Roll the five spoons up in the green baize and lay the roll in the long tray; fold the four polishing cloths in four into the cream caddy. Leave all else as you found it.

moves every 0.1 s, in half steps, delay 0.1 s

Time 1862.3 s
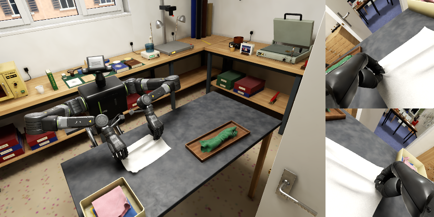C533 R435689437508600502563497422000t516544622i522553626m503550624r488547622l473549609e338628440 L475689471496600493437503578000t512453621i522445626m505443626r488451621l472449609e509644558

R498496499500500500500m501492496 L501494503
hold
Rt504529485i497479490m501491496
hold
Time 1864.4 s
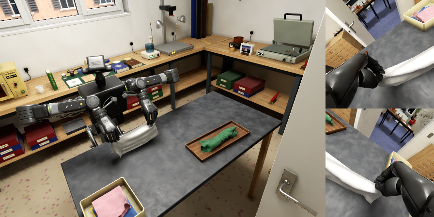C533 R426666448509600502560496420000t516544623i522552626m503549625r488547621l473549609e329618446 L467666479496600493440503580000t512453621i522445626m505443626r488451621l472450609e507632561

R474482531 L478482530e498482512
R474488531 L478486530
R476490529t503532483 L481488529
R481492523e488490508 L485492524
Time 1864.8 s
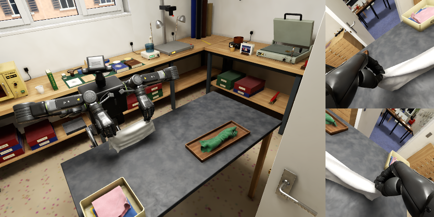C533 R421663454509600502560496420000t516544623i523552626m502547625r488547621l473549609e326617447 L462663485496600493440503580000t512453621i522445626m505443626r488451621l472450609e506629563

R485494516m503491495 L489494517
R490496509 L493496512
hold
hold
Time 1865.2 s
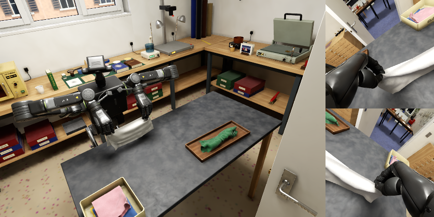C533 R418662457509600502560496420000t517544624i523553626m503547625r488547621l473549609e324616449 L460662488496600493440503580000t512453621i522445626m505443626r488451621l472450609e506628563

L501496503
hold
hold
hold
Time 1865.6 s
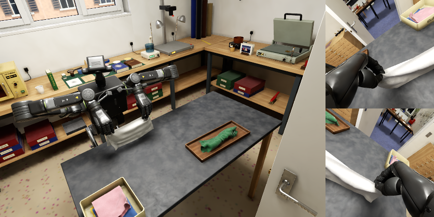C533 R418662457509600502560497420000t517544624i523553626m503548625r488547621l473549609e324616449 L460662488496600493440503580000t512453621i522445626m505443626r488451621l472450609e506628563

hold
hold
hold
hold
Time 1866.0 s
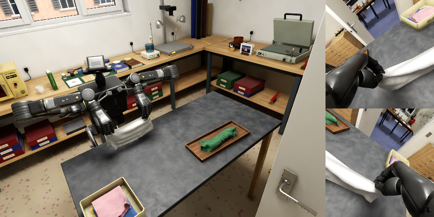C533 R418662457509600502560497420000t517544624i523553626m503548625r488547621l473549609e324616449 L460662488496600493440503580000t512453621i522445626m505443626r488451621l472450609e506628563

hold
R497500503 L501500503
R497502503499500502500 L500504504
R497508503501500503500 L498510506502502501500
R497512503 L498514506
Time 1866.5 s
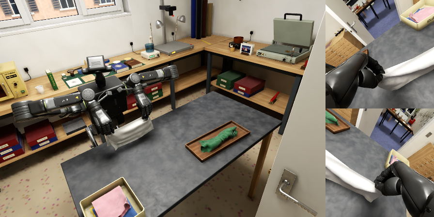C533 R418662457509600502560497420000t517544624i523553626m503548625r488547621l473549609e324616449 L460662488496600493440503580000t512453621i522445626m505443626r488451621l472450609e506628563

R497518503502500501500 L498518506504500501500
R497520503503502503500 L500520504
R500520500 L502520501503500503500
R504520495503500503500 L506518496503500503500
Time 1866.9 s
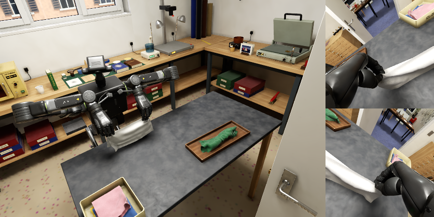C533 R418666458507600504560499420000t517544624i523553626m503548625r488547621l473549609e325617448 L459666489495600495440501580000t512453621i522445626m505443626r488451621l472450609e506629563

R509518486 L511516489
R511516481503500503500 L515514482504500501500
R515514478503500503500 L519514479
R517514477503500503500 L521514478503500503500
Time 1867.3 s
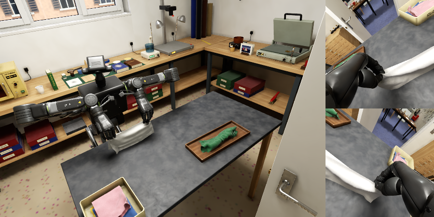C533 R420670455505600506560502420000t517545624i523553626m503548625r488547621l473549609e327619446 L461670486493600497440498580000t512452621i522445626m505443626r488451621l472450609e507633562

R518514475503500503500 L521514478503500503500
R518514475505500504500i495476489e517504496 L522516476505500504500
R518516475507500505500 L520516475507500505500
R519518473509500505500 L520518475507500505500
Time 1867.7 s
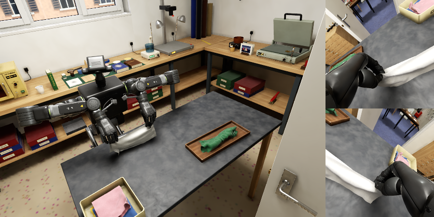C533 R423673450502599510560506420000t517545624i523553626m503547625r488547621l473549609e331620445 L465673481490600501441494580000t512452621i522445626m505443626r488451621l472450609e507636560

R519520473509502505500t503532482m502490494 L520520475509500505500e499510487
R519522473510500508500 L523522474510500508500e496508483
R519522473510500508500 L523522474510498508500
R521524474512500509500 L522522476510500508500
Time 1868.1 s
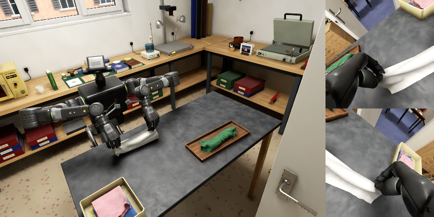C533 R427677446499599515559513421000t519545624i524552626m507549626r488547621l473549609e334622443 L468677477486599506441487580000t512452621i522445626m505443626r488451621l472450609e507637557

R521524474512500509500 L521524474512500509500
R521524474512500509500 L521524474512500509500
R519526473512500509500 L521528474514500509500
R519528473512500509500 L521528474512500509500
